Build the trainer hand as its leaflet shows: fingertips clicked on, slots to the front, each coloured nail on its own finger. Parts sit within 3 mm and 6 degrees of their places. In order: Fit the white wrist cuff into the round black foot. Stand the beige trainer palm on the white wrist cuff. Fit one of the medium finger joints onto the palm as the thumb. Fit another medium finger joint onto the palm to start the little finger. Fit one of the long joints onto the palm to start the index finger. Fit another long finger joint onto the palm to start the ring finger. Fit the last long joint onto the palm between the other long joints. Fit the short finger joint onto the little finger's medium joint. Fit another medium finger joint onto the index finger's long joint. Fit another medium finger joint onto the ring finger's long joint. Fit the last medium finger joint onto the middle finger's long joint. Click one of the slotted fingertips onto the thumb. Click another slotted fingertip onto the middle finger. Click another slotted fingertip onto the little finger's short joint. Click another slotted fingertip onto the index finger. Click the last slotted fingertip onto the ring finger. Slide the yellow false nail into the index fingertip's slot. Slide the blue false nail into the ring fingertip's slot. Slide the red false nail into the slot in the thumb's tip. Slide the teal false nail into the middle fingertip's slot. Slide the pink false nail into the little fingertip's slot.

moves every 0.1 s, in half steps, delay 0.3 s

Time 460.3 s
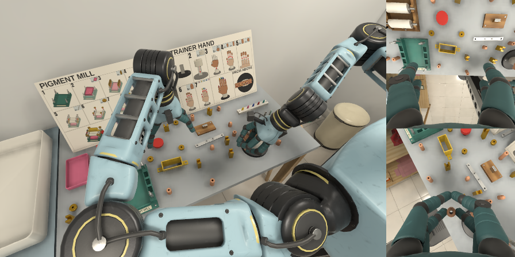C552 R540631336448585504508500600000t518495630i519508631m481516631r481486631e627573385 L481610334500600500591500542112t519566631i519434631m481434631r481566631e472573260

R582424578500454500500
R586448580500452500500
R582474578500454500500
R569508565499462498500
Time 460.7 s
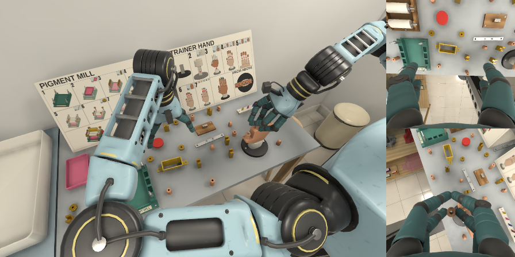C552 R549609344448585496492500600000t518495630i519508630m481516631r481486631e642569387 L481610334500600500591500542112t519566631i519434631m481434631r481566631e472573260

R551536549499470498500
R532548528
R517546512
R508530504t500502499
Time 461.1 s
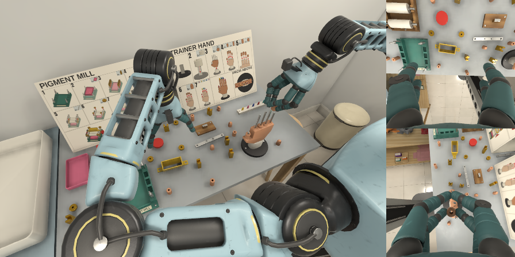C552 R562603356450585483467500595000t518495630i519508630m481516631r481486631e660575387 L481610334500600500591500542112t519566631i519434631m481434631r481566631e472573260

Ri500497498
hold
hold
Ri500497499
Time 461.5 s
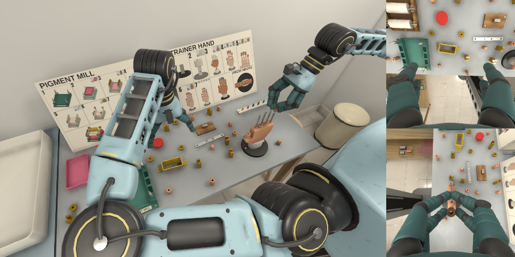C552 R565610360452585479460500592000t518495630i519508630m481516631r481486631e665580386 L481610334500600500591500542112t519566631i519434631m481434631r481566631e472573260

hold
R502504499
R503510500502498499500
R504516502
R504516502
R503514500
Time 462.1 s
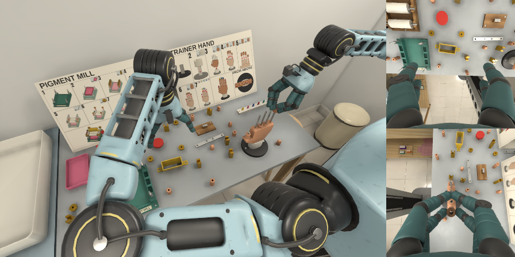C552 R565611360452585479460500592000t518495630i519508630m481516631r481486631e665580386 L481610334500600500591500542112t519566631i519434631m481434631r481566631e472573260

hold
hold
hold
hold
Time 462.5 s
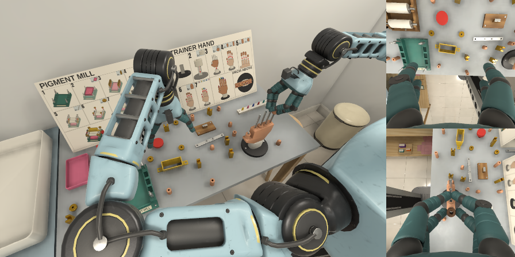C552 R565614360453586479459500591000t518495630i519508630m481516631r481486631e665582386 L481610334500600500591500542112t519566631i519434631m481434631r481566631e472573260

R502516499
R502534499
R503550500
R504556499
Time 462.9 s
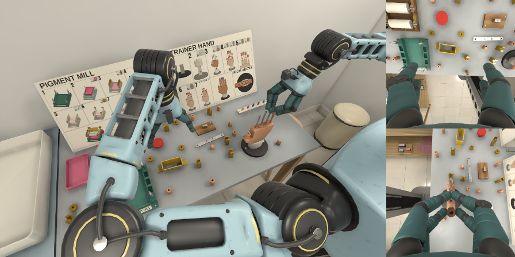C552 R565614360453586479459500591000t518495630i519508630m481516631r481486631e665582386 L481610334500600500591500542112t519566631i519434631m481434631r481566631e472573260

R504548499
R503538498e504508499
Rt500497500i500501500m500497499r500503499
R502510499t500488501i500509501m500501500r500497500
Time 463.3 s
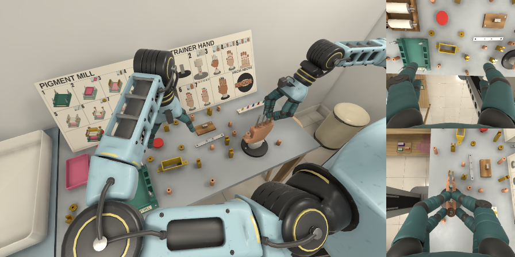C552 R565622361453586479459500591000t518495630i519508630m481516631r481486631e666585386 L481610334500600500591500542112t519566631i519434631m481434631r481566631e472573260

Rt500484501i500514501m500505500r500493500
Rt500486501m500505500r500493500
Rt500493500
hold
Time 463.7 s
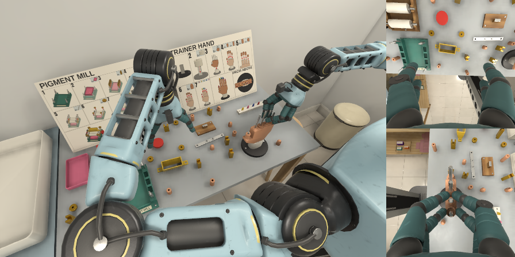C552 R565626360453586479459500591008t518488631i519512631m481517631r481485631e666586386 L481610334500600500591500542112t519566631i519434631m481434631r481566631e472573260

Ri500501500
R502496499
R502482499t500501500i500499500
R502460499
R500428497
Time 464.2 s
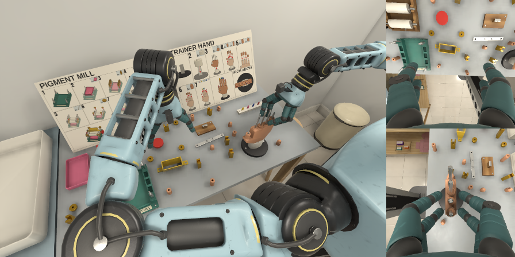C552 R565626360453586479459500591028t518478631i519522631m481521631r481479632e666586386 L481610334500600500591500542112t519566631i519434631m481434631r481566631e472573260

R494402492
R473398475500504500500
R449410454500508500500
R425446434500512500500
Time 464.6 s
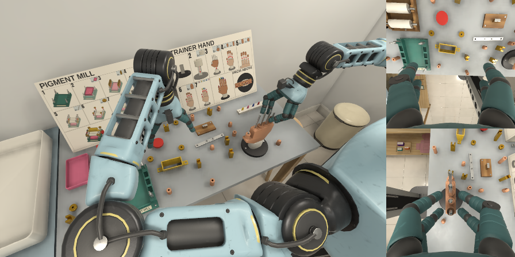C552 R565620360453586479459500591026t518479631i519521631m481521631r481478632e666584386 L481610334500600500591500542112t519566631i519434631m481434631r481566631e472573260

R408482422500512503500e387462505
R406524419500512503500e388472499
R408556422500512503500e388488494
R415576427501514502500e389502488
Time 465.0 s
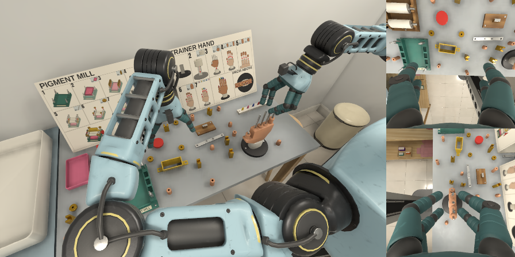C552 R558606355453586481463500593026t518479631i519521631m481521631r481478632e655576387 L481610334500600500591500542112t519566631i519434631m481434631r481566631e472573260

R418584427501512502500
R419588429500512503500
R420590428500512503500
R420590428500512503500
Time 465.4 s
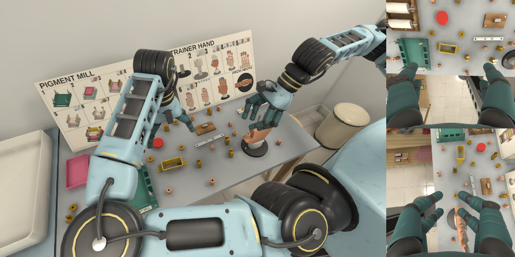C552 R543612343452586484469500595026t518479631i519521631m481521631r481478632e637573387 L481610334500600500591500542112t519566631i519434631m481434631r481566631e472572260

R419590429501512504500
R419590429502512503500
R420588431501512504500
R432584439501510502500
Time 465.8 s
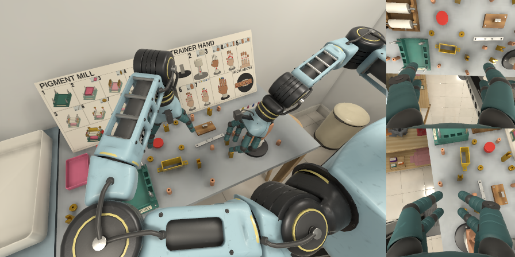C552 R529627332451586487476500597026t518479631i519521631m481521631r481478632e619576382 L481610334500600500591500542112t519566631i519434631m481434631r481566631e472572260

R446578451500508503500
R467564468
R485550481
R497532492
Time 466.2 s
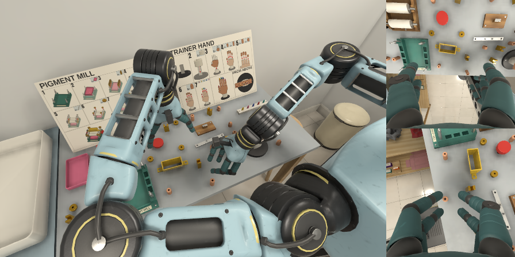C552 R517639322450586491482500598026t518479631i519521631m481521631r481478632e603583373 L481610334500600500591500542112t519566631i519434631m481434631r481566631e472572260

hold
hold
hold
hold
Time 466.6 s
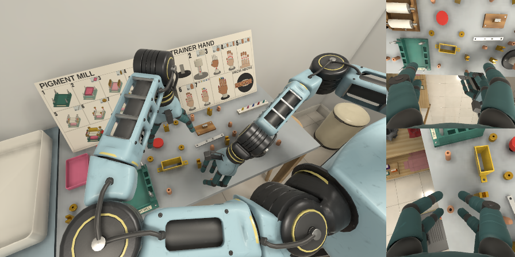C552 R511650317450586492484500599026t518479631i519521631m481521631r481478632e598587368 L481610334500600500591500542112t519566631i519434631m481434631r481566631e472572260

R502510499
R502520499
R502530499
R502536499
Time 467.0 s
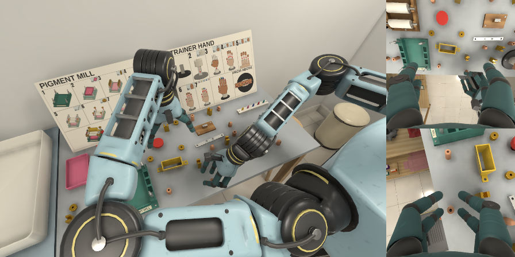C552 R511651317449586492484500599026t518479631i519521631m481521631r481478632e597588368 L481610334500600500591500542112t519566631i519434631m481434631r481566631e472572260

R502534499
R502528499
hold
R503508500
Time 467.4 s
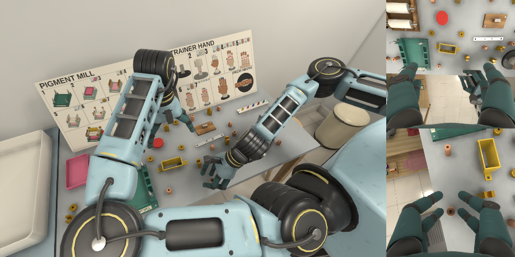C552 R511656317449586492484500599026t518479631i519521631m481521631r481478632e597590368 L481610334500600500591500542112t519566631i519434631m481434631r481566631e472572260

hold
Rt500505500i500494500m500495500r500506500
hold
Rt500505500i500494500m500495500r500506500
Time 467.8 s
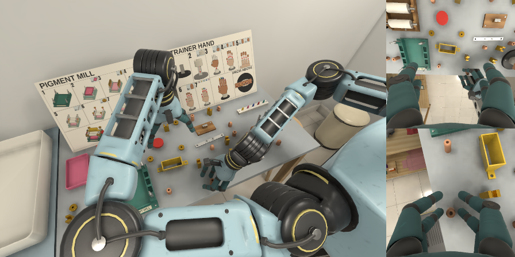C552 R511659317449586492484500599026t518479631i519521631m481521631r481478632e597592367 L481610334500600500591500542112t519566631i519434631m481434631r481566631e472572260

Rt500505500i500494500m500495500r500506500
Rt500505500i500494500m500495500r500506500
Rt500505500i500494500m500499500r500501500
Rt500505500i500494500r500501499
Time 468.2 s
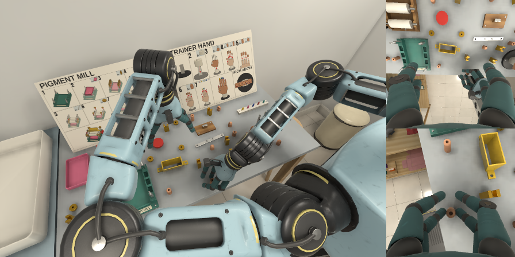C552 R511659317449586492484500599015t518484631i519515631m481517631r481484632e597592367 L481610334500600500591500542112t519566631i519434631m481434631r481566631e472572260

Rt500505500i500494500m500500499
Rt500505500i500495500
Rt500501500i500498499m500496499r500504499
Rt500505497i500492495m500489496r500511496
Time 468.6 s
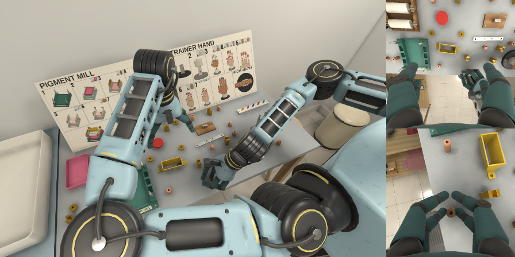C552 R511659317449586492484500599002t518491631i519508631m481516632r481485632e597592367 L481610334500600500591500542112t519566631i519434631m481434631r481566631e472572260

Ri500491495m500488496r500512496
Ri500492496m500490496r500510496
Rt500501500i500497499m500494499r500506498
hold
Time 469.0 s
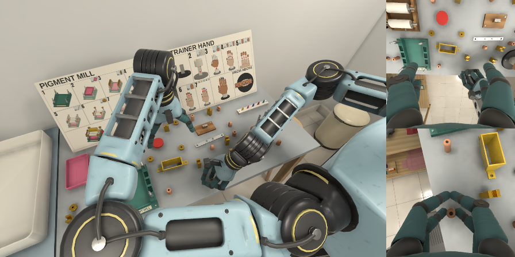C552 R511659317449586492484500599000t518493631i519505631m481515631r481486631e597592367 L481610334500600500591500542112t519566631i519434631m481434631r481566631e472572260

hold
R504496499t500502499m500494498
R503482498
R503466498
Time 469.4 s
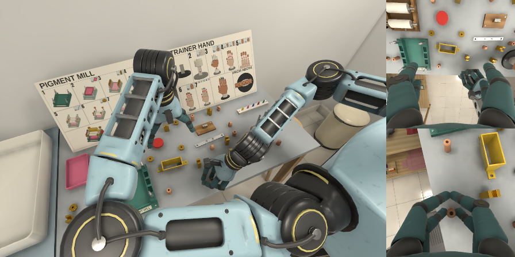C552 R511659317449586492484500599000t518492631i519506631m481516632r481486631e597592367 L481610334500600500591500542112t519566631i519434631m481434631r481566631e472572260

R502458499
R503460500
R503470500
hold
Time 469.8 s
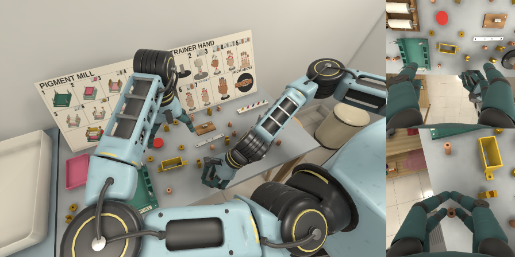C552 R511656317449586492484500599000t518493631i519506631m481516632r481486631e597591367 L481610334500600500591500542112t519566631i519434631m481434631r481566631e472572260

hold
hold
hold
R513486507
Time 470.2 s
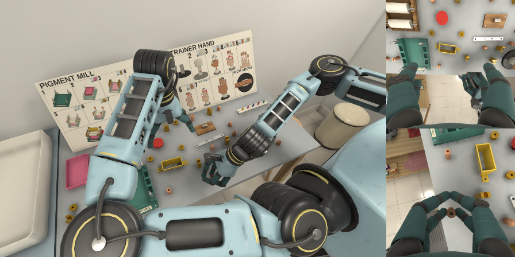C552 R511651317449586492484500599000t518493631i519506631m481516632r481486631e597588368 L481610334500600500591500542112t519566631i519434631m481434631r481566631e472572260

R525468519500496500500
R544444537500492500500
R559424553500490500500
R571410564502488499500
R576400568502486499500
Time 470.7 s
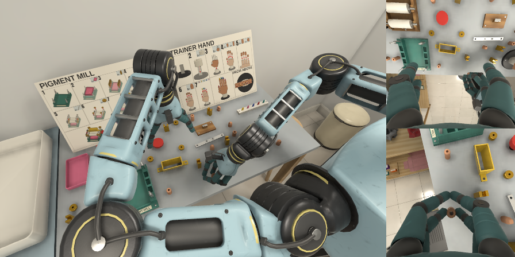C552 R512650318449586492484500599000t518493631i519506631m481516632r481486631e599587370 L481610334500600500591500542112t519566631i519434631m481434631r481566631e472572260

R577396569502484499500
R580396569502484499500
R580396569502484499500
R581396571502486499500
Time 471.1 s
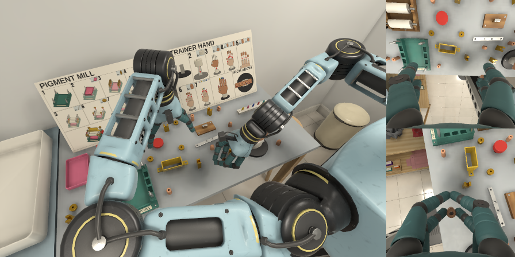C552 R522636327450586489478499598000t518493631i519506631m481516632r481486631e611580379 L481610334500600500591500542112t519566631i519434631m481434631r481566631e472572260

R581396571502486499500
R580398570500484497500
R575408566500484497500
R567426559500486497500
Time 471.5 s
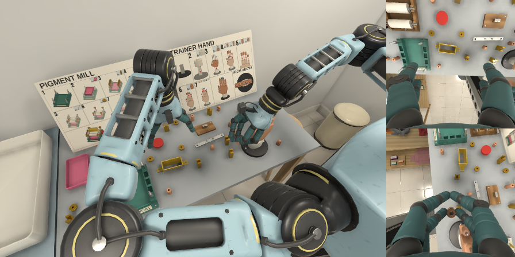C552 R534620339450586486470498595000t518493631i519506631m481516632r481486631e628574385 L481610334500600500591500542112t519566631i519434631m481434631r481566631e472572260

R552460543502490499500
R535490528
R521506514
R511506507
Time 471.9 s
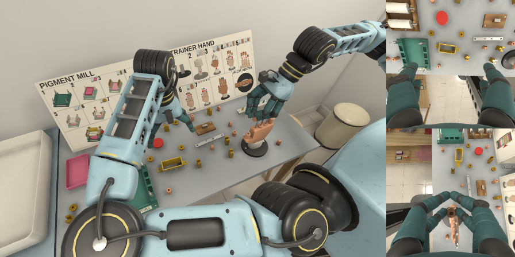C552 R545606348452586483463498593000t518493631i519506631m481516632r481486631e642572387 L481610334500600500591500542112t519566631i519434631m481434631r481566631e472573260

hold
hold
hold
R502506499
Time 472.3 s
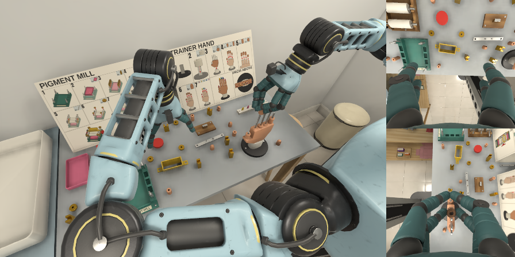C552 R550604353453586482460498592000t518493631i519506631m481516632r481486631e647573388 L481610334500600500591500542112t519566631i519434631m481434631r481566631e472573260

R500512500502498499500
R500516500
R500514500
hold
R503504498500500500500
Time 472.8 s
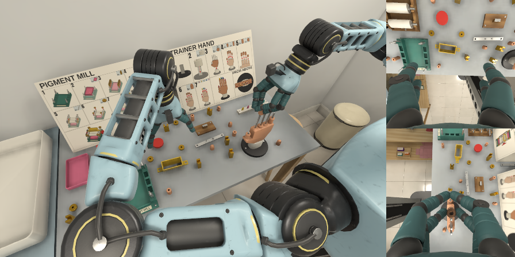C552 R550604353453586482460498592000t518493631i519506631m481516632r481486631e647573388 L481610334500600500591500542112t519566631i519434631m481434631r481566631e472573260

hold
hold
hold
R503514500
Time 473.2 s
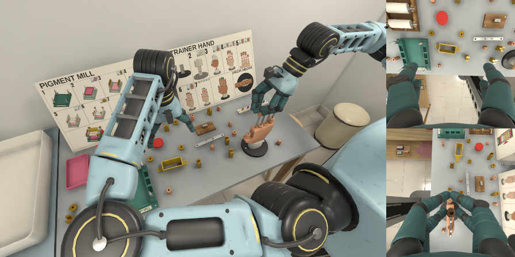C552 R550607353454587482459498591000t518493631i519506631m481516632r481486631e647574388 L481610334500600500591500542112t519566631i519434631m481434631r481566631e472573260

R503532500
R504550499e507516502
R504560499
R504562499
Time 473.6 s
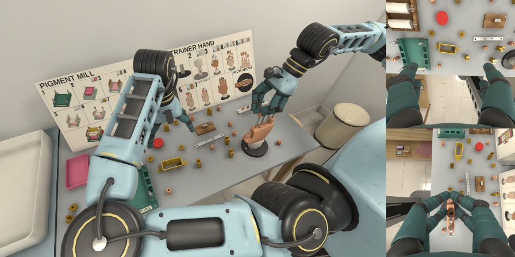C552 R550607353454587482459498591000t518493631i519506631m481516632r481486631e647574388 L481610334500600500591500542112t519566631i519434631m481434631r481566631e472573260

R504558499
R503548498
R503536498
Rt500498499i500501499m500497498r500503498
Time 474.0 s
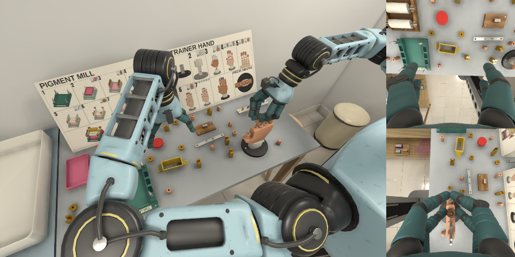C552 R550616354454587481459498591000t518493631i519506631m481516632r481486631e648577388 L481610334500600500591500542112t519566631i519434631m481434631r481566631e472573260

Rt500491500i500509500m500502499r500497499
Rt500487501i500514501m500505500r500493500
Rt500489501i500513501m500505500r500493500
Ri500509500
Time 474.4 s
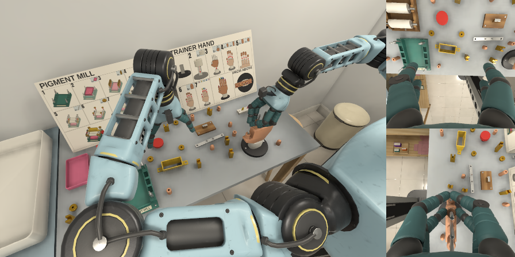C552 R550623353454587482459498591000t518492631i519506631m481516631r481486631e648580389 L481610334500600500591500542112t519566631i519434631m481434631r481566631e472573260

Rr500498500
hold
R502496499 L503500500500502500500t500494500i500506500m500506500r500494500
R502482499 L506504511503508500500t500488500i500512500m500512500r500488500
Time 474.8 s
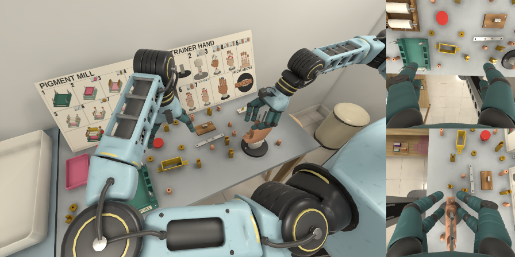C552 R550623353454587482459498591024t518479631i519519631m481521631r481479631e648580389 L481610334500600500591500542112t519566631i519434631m481434631r481566631e472573260

R502462499 L511512527507516502500t500488500i500512500m500512500r500488500
R503432500 L517524550514530505500t500489500i500511500m500511500r500489500
R511408504 L523534571518544506500t500489500i500511500m500511500r500489500
R536410523 L525542584522554506500t500489500i500511500m500511500r500489500e499486541
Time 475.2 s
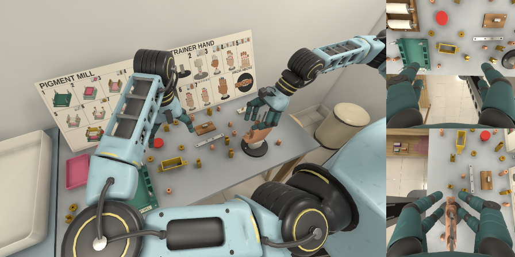C552 R550622353454587482459498591026t518479631i519521631m481521631r481479631e648580388 L481610335500600500591500541104t519560631i519439631m481439631r481561631e472573260

R566430542 L529546592525558503500t500489500i500511500m500511500r500489500
R593460560497500500500 L530548596527560502500t500489500i500511500m500511500r500489500
R608484570 L529548599528562501500t500489500i500511500m500511500r500489500
R614500574 L529550599529562498500t500488500i500511500m500511500r500489500
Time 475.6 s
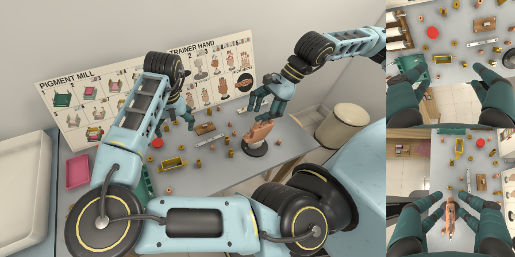C552 R552610355454587482459497591026t518479631i519521631m481521631r481479631e649575388 L483615345499600508598500521076t519545631i519453631m481453631r481547631e472571266

R615508575e616524463 L528550600529562495500t500488500i500512500m500512500r500488500
R615510575e609518455 L527550599528562493500t500489500i500512500m500512500r500488500
R615510575 L527550599529562492500t500494500i500506500m500506500r500493500
R618510575 L525550600528562491500i500506499m500506499r500494499
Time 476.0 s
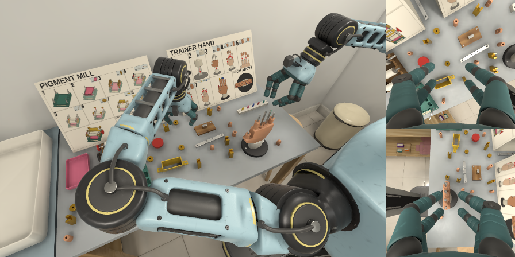C552 R567605365453586481460498591026t518479631i519521631m481521631r481479631e666578385 L488623361503598521599499488050t519532631i519465632m481465632r481535632e472570274

R618512575498500497500 L525550600526562487500t500496499i500505499m500505499r500495499
R616512574 L525552600525560486500t500492498i500511497m500511497r500489497
R612512575 L524556596523558484500t500500499i500502500m500502500r500498500
R603512567 L519566579520548487500t500503501
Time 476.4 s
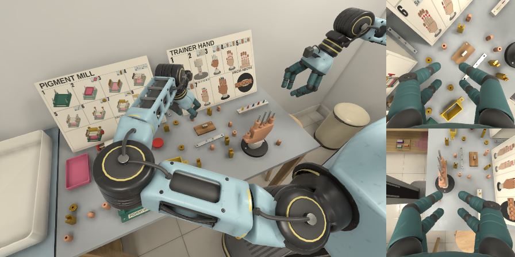C552 R585607378453586481460498591026t518479631i519521631m481521631r481479631e684581377 L492632377517594531589499454030t519522631i519475631m481475631r481524631e473574284

R590510556 L514574557515534490500t500504501
R569508543 L507566532511520494500e521538547
R549504530 L504552515e514524525
R528502516 L500532503e507512515
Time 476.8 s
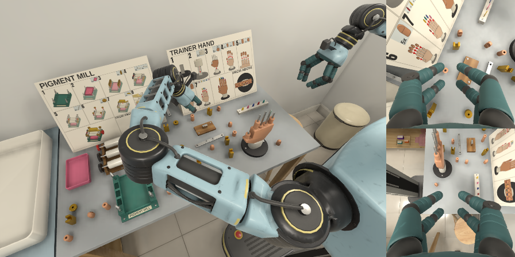C552 R601608388453586480460499591026t518479631i519521631m481521631r481479631e695583369 L496639391533589532572499430021t519518630i519481630m481481630r481518630e477581299

Le503508508
L500506497500500500500
R502500499
hold
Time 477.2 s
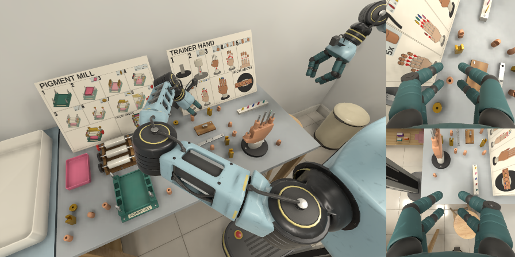C552 R612609396454586480460500591026t518479631i519521631m481521631r481479631e698583365 L498650397540586533563500422025t519521631i519479631m481479631r481520631e480586304

hold
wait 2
R499498496 L499498498
hold
hold
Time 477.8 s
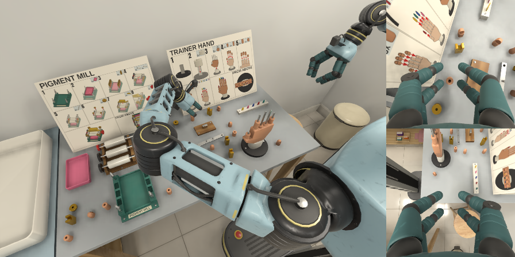C552 R613610396454587480460500591026t518479631i519521631m481521631r481479631e698583365 L498651397540586532563500422025t519521631i519479631m481479631r481520631e480587305

hold
L499510498
L500522500
L501532502
R499500498 L503536500
L502534499
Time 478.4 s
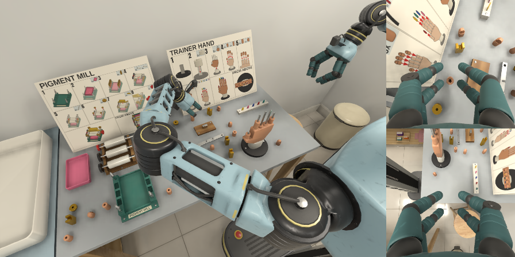C552 R613610396454587480460500591026t518479631i519521631m481521631r481479631e698583365 L497651398540586532563500422025t519521631i519479631m481479631r481520631e480587305

L502528499
L500518497
R500498497
L500504497
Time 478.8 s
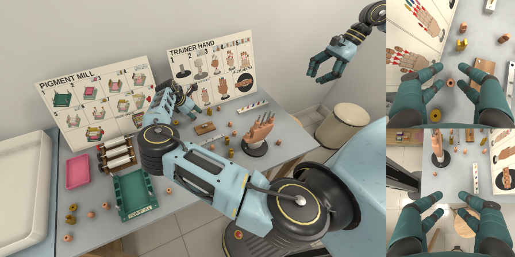C552 R612610396454587480460500591026t518479631i519521631m481521631r481479631e698583365 L498657398540586532563500422025t519521631i519479631m481479631r481520631e481589306

Lt500495500i500505500m500505500r500495500
hold
Lt500495500i500505500m500505500r500495500
L500498497t500495500i500505500m500505500r500495500
